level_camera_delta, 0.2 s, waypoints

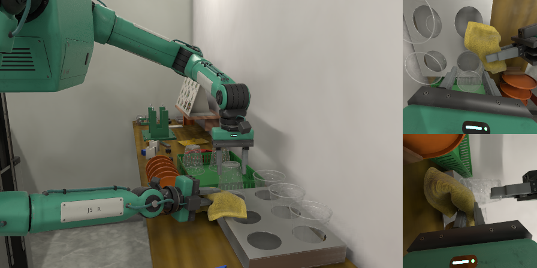R 38 375 827, 82 16 55, 13 -99 10, 16. L 87 314 866, 1 100 0, -100 1 -7, 59. Base. Camera 452, 0 23 97, 100 0 0

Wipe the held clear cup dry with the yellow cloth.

R499488508501500501493 L499501500500500500498 B500500500
